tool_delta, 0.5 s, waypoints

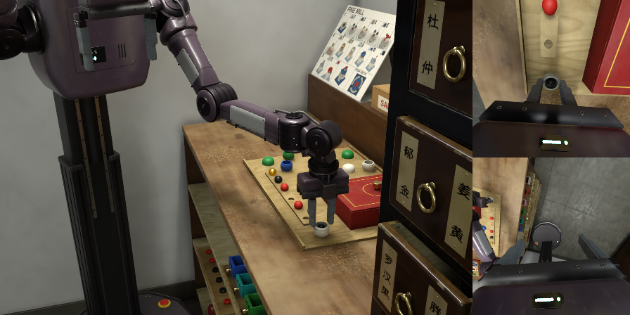R -211 180 895, 0 100 0, -80 0 -60, 110. L 182 612 1049, 0 100 0, 98 0 21, 34. Base. Camera 1521, -1 39 92, 100 4 0

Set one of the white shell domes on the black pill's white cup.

R500500500500500500500 L512508481500500500514 B500500500
